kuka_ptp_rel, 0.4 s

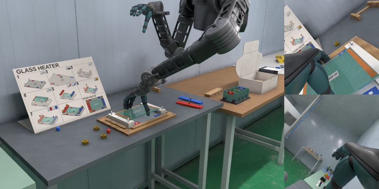R joints 10 6 -27 141 28 -64 -6, 419 41 449, 46 54 -70, 44 54 71, 96, tips 15 -12 123, 21 106 124, 4 106 125, -13 107 122. L joints 57 53 -98 96 76 -23 -18, 463 171 41, 0 0 -100, -49 87 0, 96, tips 15 21 118, 21 -114 120, 4 -114 121, -13 -115 117. Torso joints 527. Base. Camera 746 1420 546, -22 -92 -31, -97 24 0

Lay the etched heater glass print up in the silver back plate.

L: GRIP(93.0)
L: SET_thumb({thumb_x -0.2, thumb_y -2.2, thumb_z 0.1})
L: SET_index({index_x 0.0, index_y 3.0, index_z 1.5})
L: SET_middle({middle_x 0.0, middle_y 0.4, middle_z 0.4})
L: SET_ring({ring_x 0.0, ring_y 6.8, ring_z 1.9})
